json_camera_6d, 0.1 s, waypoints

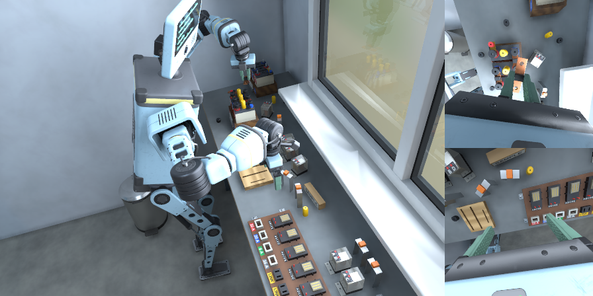R 180 98 1243, 15 74 66, 22 62 -75, 110. L 114 -345 1677, 18 61 77, 98 -2 -21, 19. Base. Camera 1113, -15 -74 -65
{"right": {"position": [0.180, 0.098, 1.243], "rotation": [0.963, -0.262, 0.071, 0.225, 0.623, -0.749], "gripper": 0.110}, "left": {"position": [0.114, -0.345, 1.677], "rotation": [0.112, -0.790, 0.602, 0.977, -0.022, -0.211], "gripper": 0.019}, "base": [0.000, 0.000, 0.000]}

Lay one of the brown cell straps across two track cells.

{"right": {"position": [0.180, 0.098, 1.242], "rotation": [0.963, -0.262, 0.070, 0.222, 0.615, -0.756], "gripper": 0.110}, "left": {"position": [0.142, -0.411, 1.737], "rotation": [0.029, -0.791, 0.611, 0.986, -0.079, -0.148], "gripper": 0.000}, "base": [0.000, 0.000, 0.000]}
